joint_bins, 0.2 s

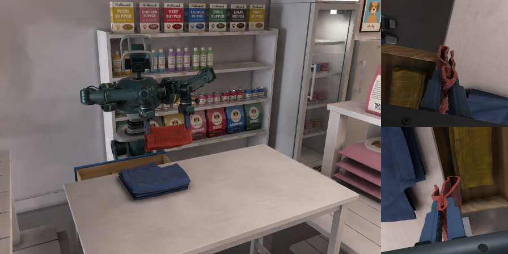R joints 107 30 -94 95 -79 91 -25, 478 -105 1100, 8 0 -100, -100 0 -8, 8. L joints 121 31 -113 96 -69 80 -31, 484 132 1101, 9 1 -100, 100 0 9, 12. Torso joints 428. Base. Camera 2127 -677 1723, -84 43 -33, 45 89 1

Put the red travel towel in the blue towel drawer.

128 128 128 128 128 128 128 12 128 128 128 128 128 128 128 18 128 122 102 128
